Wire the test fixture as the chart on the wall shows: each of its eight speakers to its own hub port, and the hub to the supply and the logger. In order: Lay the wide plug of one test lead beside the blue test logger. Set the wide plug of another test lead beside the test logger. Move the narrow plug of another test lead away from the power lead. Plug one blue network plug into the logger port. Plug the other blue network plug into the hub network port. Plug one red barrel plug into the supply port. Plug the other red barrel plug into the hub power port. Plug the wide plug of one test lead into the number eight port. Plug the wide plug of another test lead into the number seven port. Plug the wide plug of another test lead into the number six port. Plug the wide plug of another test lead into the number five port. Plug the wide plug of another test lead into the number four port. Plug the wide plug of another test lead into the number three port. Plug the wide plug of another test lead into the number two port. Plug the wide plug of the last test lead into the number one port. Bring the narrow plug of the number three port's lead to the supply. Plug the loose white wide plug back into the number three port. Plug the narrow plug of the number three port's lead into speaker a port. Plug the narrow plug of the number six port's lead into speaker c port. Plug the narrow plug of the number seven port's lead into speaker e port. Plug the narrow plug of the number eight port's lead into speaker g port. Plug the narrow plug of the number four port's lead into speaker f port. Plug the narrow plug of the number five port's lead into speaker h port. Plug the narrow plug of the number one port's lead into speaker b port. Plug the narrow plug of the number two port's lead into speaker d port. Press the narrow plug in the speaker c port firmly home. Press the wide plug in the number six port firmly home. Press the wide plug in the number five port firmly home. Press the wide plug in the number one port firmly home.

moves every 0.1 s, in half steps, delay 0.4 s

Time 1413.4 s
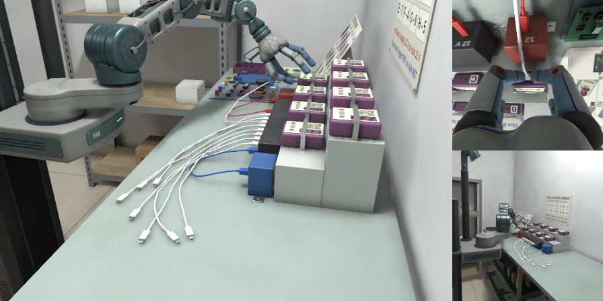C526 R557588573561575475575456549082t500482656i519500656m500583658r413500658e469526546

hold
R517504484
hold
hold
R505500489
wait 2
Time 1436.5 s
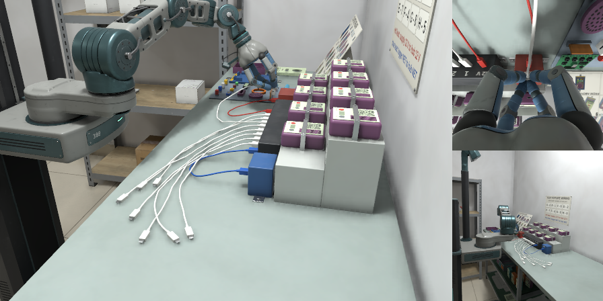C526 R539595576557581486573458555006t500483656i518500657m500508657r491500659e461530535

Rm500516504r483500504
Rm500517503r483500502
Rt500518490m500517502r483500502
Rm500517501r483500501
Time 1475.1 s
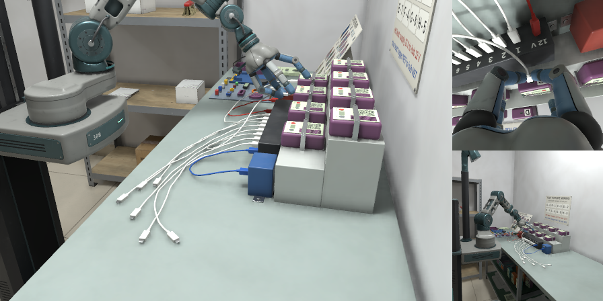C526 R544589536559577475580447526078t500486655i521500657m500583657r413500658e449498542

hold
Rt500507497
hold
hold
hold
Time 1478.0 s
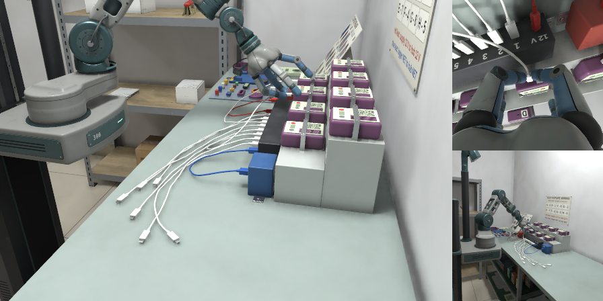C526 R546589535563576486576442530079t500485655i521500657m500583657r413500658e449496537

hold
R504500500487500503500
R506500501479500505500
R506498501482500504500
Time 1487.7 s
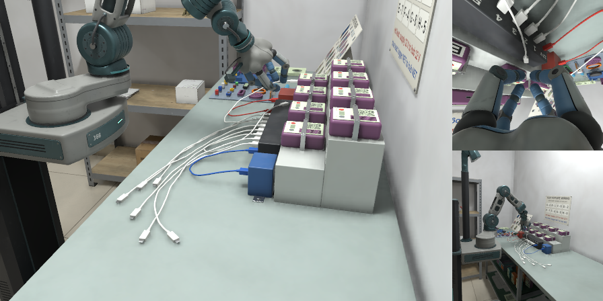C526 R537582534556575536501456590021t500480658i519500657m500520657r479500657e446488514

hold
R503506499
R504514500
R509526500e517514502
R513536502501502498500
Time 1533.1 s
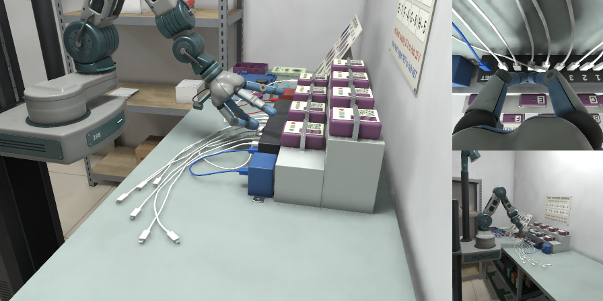C526 R521599499566573484567451556108t500488658i512500658m500615646r387500647e440491519

R503510499
R502508501
R500508500
R500508500
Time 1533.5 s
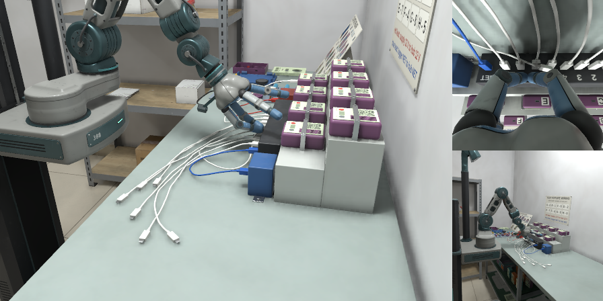C526 R524600497566573484567451556108t500488658i512500658m500615646r387500647e443492517

hold
hold
hold
R497500501
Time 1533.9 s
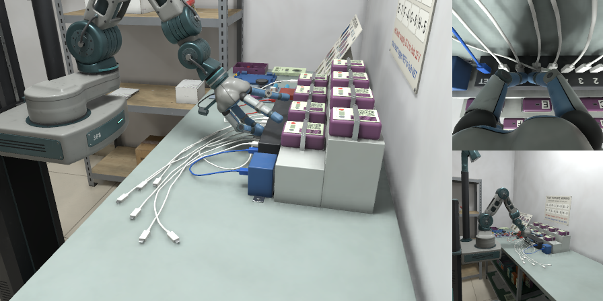C526 R524602497567573484567451556108t500488658i512500658m500615646r387500647e445493517

hold
R494500504
R493500505
R490500506
R490500506
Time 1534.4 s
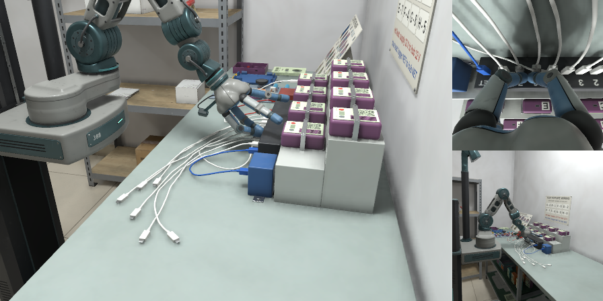C526 R524603497567573484567451556108t500488658i512500658m500615646r387500647e445493517

R491502504
R491502504
R491502504
R488500505
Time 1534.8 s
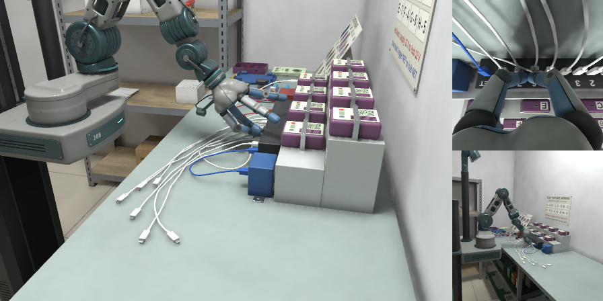C526 R522603498567573484567451556108t500488658i512500658m500615646r387500647e445493518

R489502503
R489502503
R489502503
R489502503
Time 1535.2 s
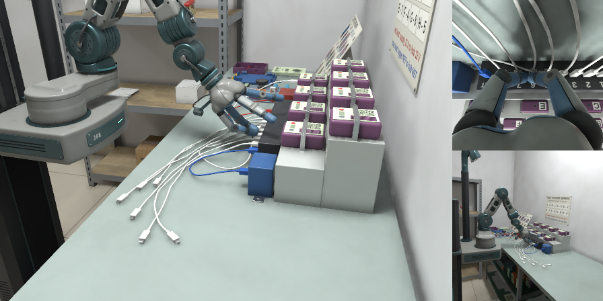C526 R520603499567573484567451556108t500488658i512500658m500615646r387500647e444492518

R490502502
R492502503
R493502501e492504503
R496502500e489504503
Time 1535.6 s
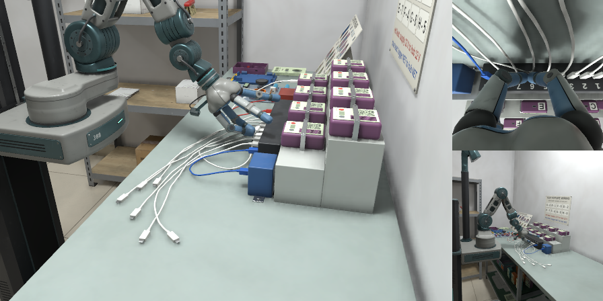C526 R518604500567573484567451556108t500488658i512500658m500615646r387500647e442492519

Re495504502
hold
R500500500
hold
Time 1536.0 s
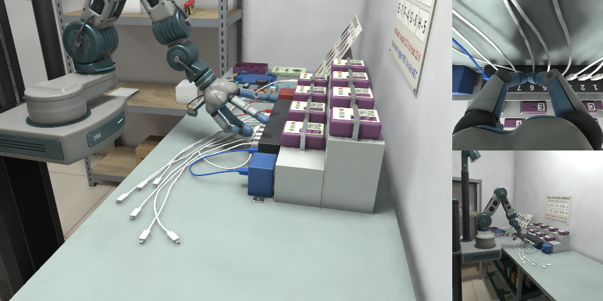C526 R516604500567573484567451556108t500488658i512500658m500615646r387500647e441492519

hold
R500496500
R501492503
R502484505
R504480509
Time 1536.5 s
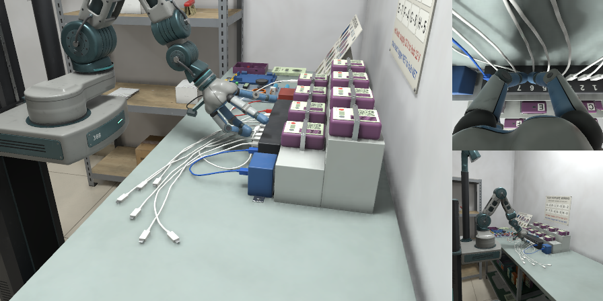C526 R516604500567573484567451556108t500488658i512500658m500615646r387500647e441493519

R512482513
R520484514
R527490514
R529494513
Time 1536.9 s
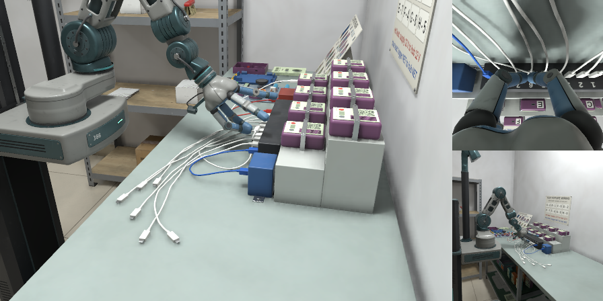C526 R516602501567573484567451556108t500488658i512500658m500615646r387500647e439492520

R529500508
R526504506
R518508505
R510508503
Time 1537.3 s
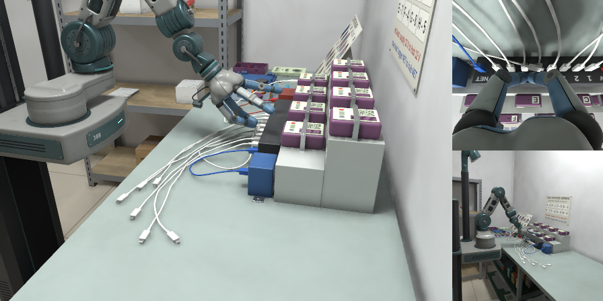C526 R521599504566573484567451556108t500488658i512500658m500615646r387500647e438491522

R504508500
R501510498
R501510498
R500508500
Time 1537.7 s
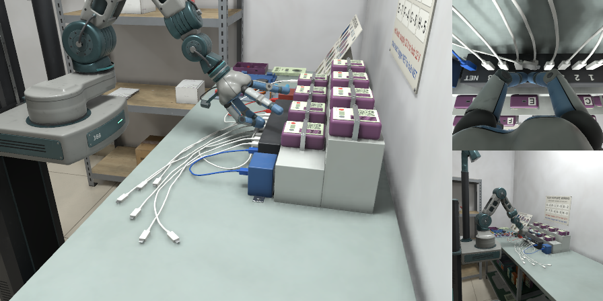C526 R526600506566573484567452556108t500488658i512500658m500615646r387500647e443493523

R500506500
R500504500
hold
Ri499500500
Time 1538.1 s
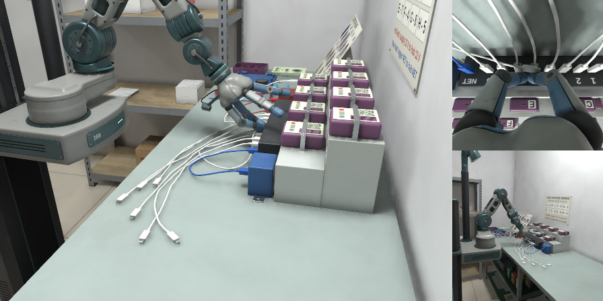C526 R526602505567573484567451556108t500488658i512500658m500615646r387500647e444494523

hold
hold
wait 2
R498502499
R496502500
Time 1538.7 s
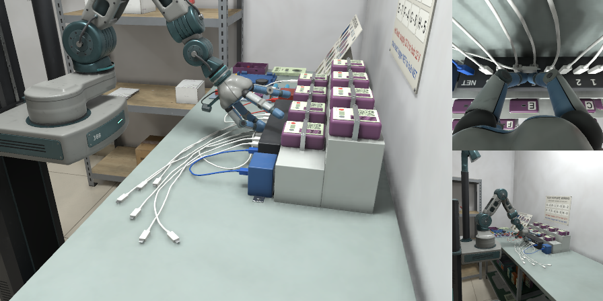C526 R526603506567573484567451556108t500488658i512500658m500615646r387500647e445494523

R493502501
R492500503i500500499
R490500502i501500500
R490500502
R488500501
R490500502i499500500
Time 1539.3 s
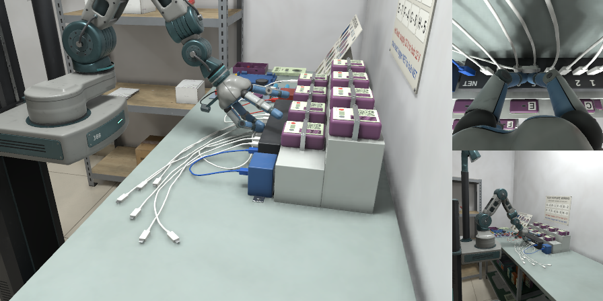C526 R525603506566573484567451556108t500488658i512500658m500615646r387500647e444494523

R490500502
R490502502
R493502501
hold
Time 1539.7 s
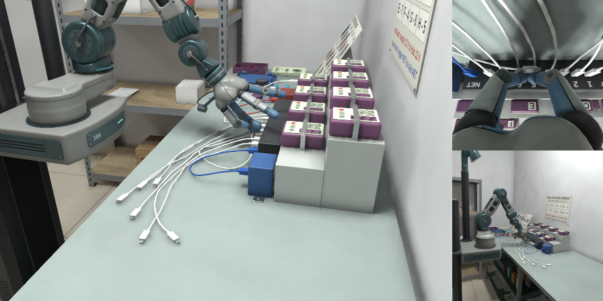C526 R523603506566573484567451556108t500488658i513500658m500615646r387500647e443494523

R498500499
hold
hold
hold
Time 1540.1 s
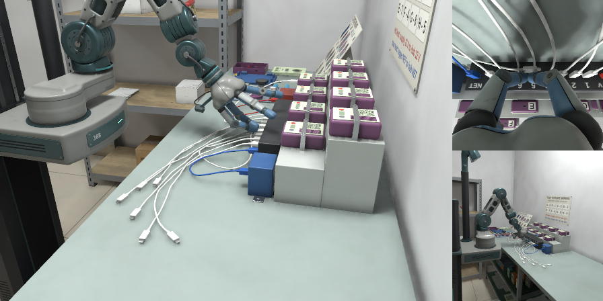C526 R521603506567573484567451556108t500488658i512500658m500615646r387500647e442493523

R502498501
R502494501
R503488499
R503480499
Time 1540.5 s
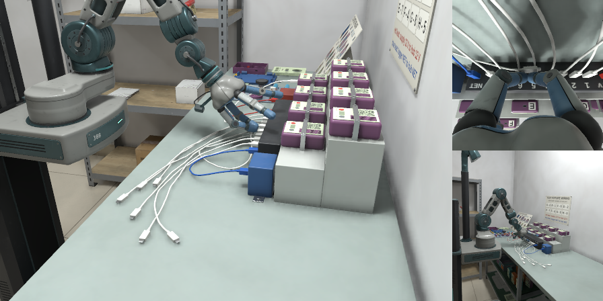C526 R521603506567573484567451556108t500488658i512500658m500615646r387500647e442493523

R501474498500498500500
R498472499501494503500
R498476499502486505500
R496482498501478507500
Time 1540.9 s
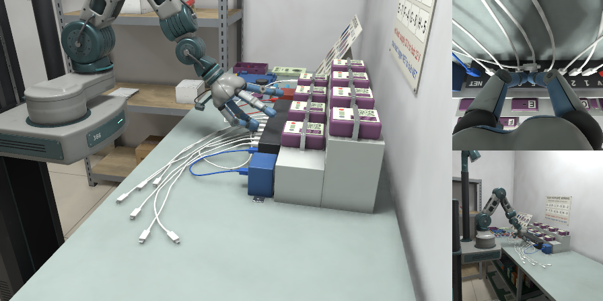C526 R521601506567573484567451556108t500488658i512500658m500615646r387500647e440492524

R495486497502470510500
R496488500501466512500
R496490500501466512500
R496490500501464512500
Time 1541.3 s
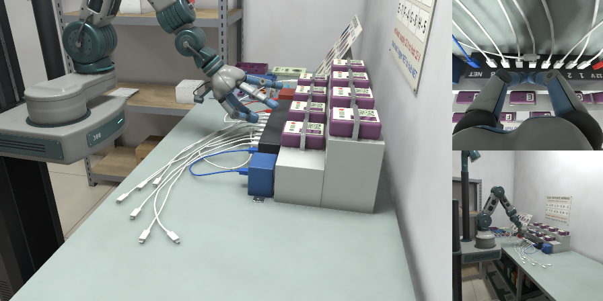C526 R521596506565575490563453562108t500488658i512500658m500615646r387500647e436489521

R494490499499464511500
R495490497499466511500
R496490500499466511500
R496492500498466513500
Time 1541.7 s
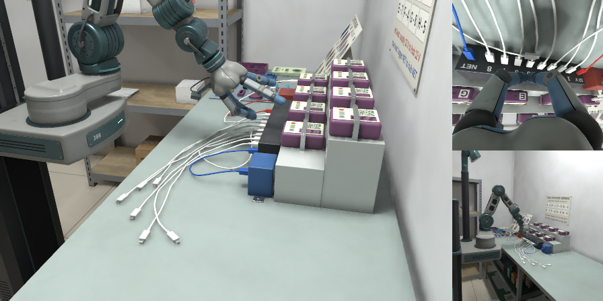C526 R520594507560580504551458575108t500488658i512500658m500615646r387500647e436487517

R496492500496468512500e513510488
R496492500497470510500
R495494502497478505500
R501496498498486504500
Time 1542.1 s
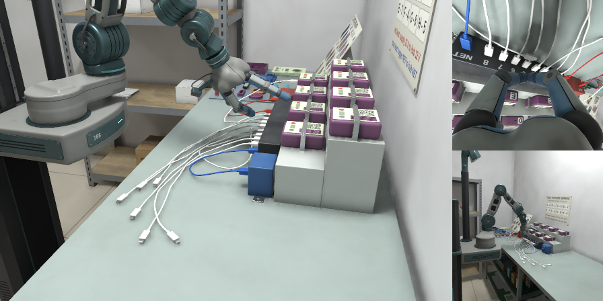C526 R518592507551585517533462586108t500488658i512500658m500615646r387500647e437487513

hold
hold
R500500500500500500500
hold
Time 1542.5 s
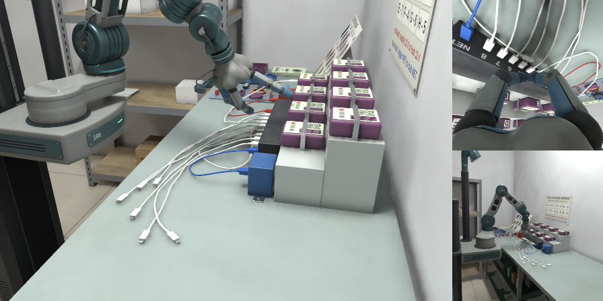C526 R517590507541588524517466593108t500488658i512500658m500615646r387500647e439488511

Rt500496500i503500500m500503498r497500498
Rm500493505r503500502
Rt500496500i503500500m500499501r499500500
Rt500496499i503500500r501500500
Rt500496499i503500500m500501499r501500500
Rt500496499i503500500m500501499r502500501
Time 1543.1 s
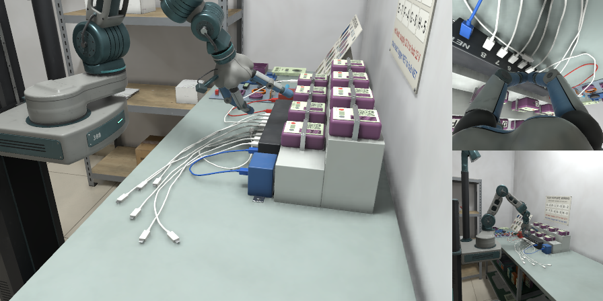C526 R517590507540588525517467593111t500486658i513500658m500616645r386500646e440488511

Rt500494500i503500500m500499501r506500504
Rt500493500i503500499m500497502r507500504
Rt500495501i503500500
Ri503500500m500499501r504500502
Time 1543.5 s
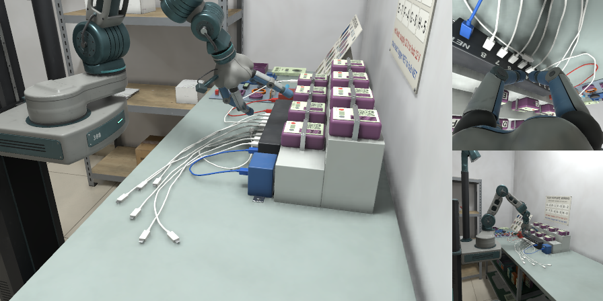C526 R517590507540588525517467593113t500482657i517500658m500614647r387500647e440488511

Ri503500499m500498501r504500502
Ri503500500m500499501r504500502
Ri503500500r504500502
Ri504500500m500499500r503500501
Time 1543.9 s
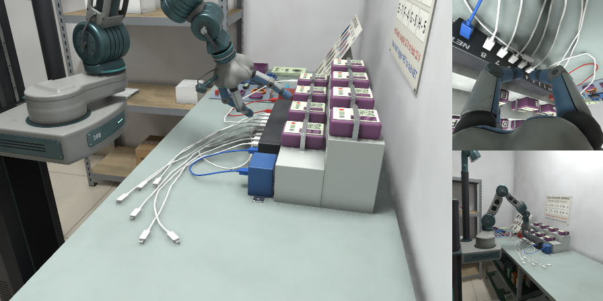C526 R517590507540588525517467593118t500474657i520500658m500611649r395500652e440488511

R500502500501494498500m500502498r503500501
R500504500500488496500m500501499r503500501
R499504497499480493500m500497502r503500501
R498506499499470488500m500495503r503500501
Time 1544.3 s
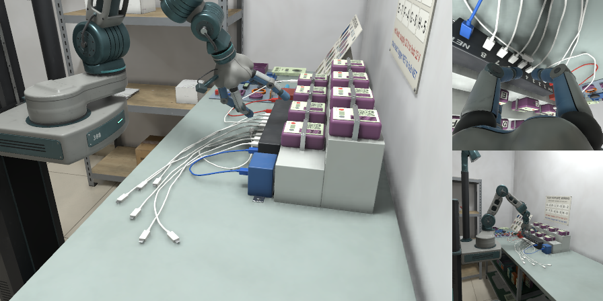C526 R517590507540588525517467593117t500473658i524500657m500610650r399500654e440488511

R498508499500464487500m500496502r503500501
R499510497502464487500m500498501r503500501
R500508500503464486500m500497501r503500501
R500510500505462487500m500496502r503500501
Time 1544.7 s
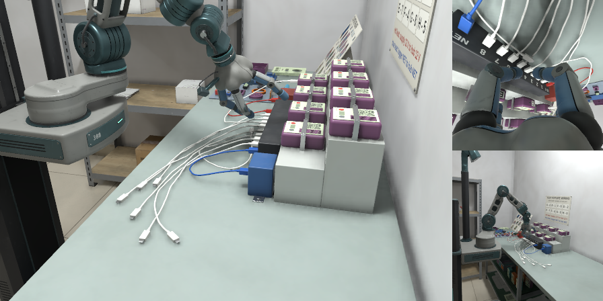C526 R517591508541586530501467594116t500474658i526500657m500608650r403500655e442489508

R501510498505462487500m500496502r503500501
R501508498505462487500m500496502r503500501
R501508498506462488500
R500508500508462488500m500497501r502500500
